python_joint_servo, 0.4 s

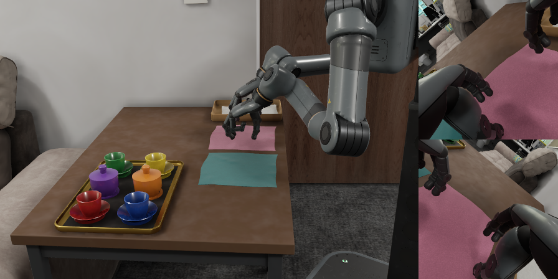R joints 23 32 -58 112 18 -60 37, 480 21 43, -2 7 -100, 82 58 2, 49, tips 17 14 123, 27 79 125, 6 80 125, -13 40 67. L joints -15 29 -41 127 -22 -78 69, 406 157 39, 5 -6 -100, -93 -36 -3, 50, tips 17 -14 123, 27 -80 124, 6 -80 125, -13 -40 67. Torso joints 659. Base. Camera -337 1290 584, 57 -73 -38, -80 -60 -4
right.servo_j([0.399, 0.565, -1.005, 1.957, 0.306, -1.047, 0.643])
right.gripper.move(0.049)
right.move_thumb(0.017, 0.014, 0.123)
right.move_index(0.027, 0.079, 0.125)
right.move_middle(0.006, 0.080, 0.125)
right.move_ring(-0.013, 0.040, 0.067)
left.servo_j([-0.259, 0.508, -0.718, 2.223, -0.389, -1.355, 1.207])
left.gripper.move(0.050)
left.move_thumb(0.017, -0.014, 0.123)
left.move_index(0.027, -0.080, 0.124)
left.move_middle(0.006, -0.080, 0.125)
left.move_ring(-0.013, -0.040, 0.067)
torso.move(0.659)
base.move(0.000, 0.000, 0.000)

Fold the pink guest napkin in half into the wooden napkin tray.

right.servo_j([0.390, 0.559, -1.014, 1.931, 0.299, -1.016, 0.635])
right.move_index(0.026, 0.079, 0.125)
right.move_middle(0.006, 0.079, 0.125)
left.servo_j([-0.264, 0.503, -0.723, 2.195, -0.402, -1.335, 1.221])
left.move_thumb(0.017, -0.013, 0.123)
left.move_index(0.027, -0.079, 0.124)
left.move_middle(0.006, -0.079, 0.124)
left.move_ring(-0.013, -0.041, 0.067)
